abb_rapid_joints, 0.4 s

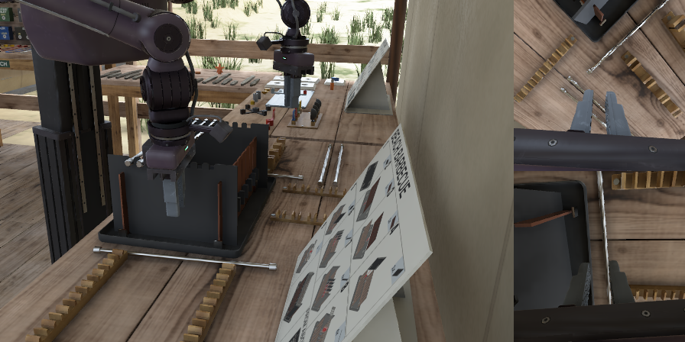R joints 96 46 -115 104 -66 5 121, 448 -192 111, -5 9 -99, 44 -89 -11, 22. L joints 128 63 -133 126 -74 8 -148, 383 279 202, 0 0 -100, -90 43 0, 14. Torso joints 783. Base. Camera 1006 -745 457, -54 77 -34, 81 58 2
T_ROB_R: MoveAbsJ [96.0,45.7,-115.3,103.6,-65.7,4.6,120.5], vmax, fine, tool0;
T_ROB_R: g_MoveTo 22.1;
T_ROB_L: MoveAbsJ [127.5,63.3,-133.2,125.5,-73.5,7.8,-148.5], vmax, fine, tool0;
T_ROB_L: g_MoveTo 14.2;
Set_torso [783.1];
Set_base [0.0,0.0,0.0];

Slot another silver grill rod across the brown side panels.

T_ROB_R: MoveAbsJ [87.2,41.6,-119.0,95.8,-56.9,0.3,116.9], vmax, fine, tool0;
T_ROB_L: MoveAbsJ [127.3,63.3,-133.3,125.5,-73.3,7.5,-148.5], vmax, fine, tool0;
Set_torso [785.1];
Set_base [0.0,-0.1,0.0];
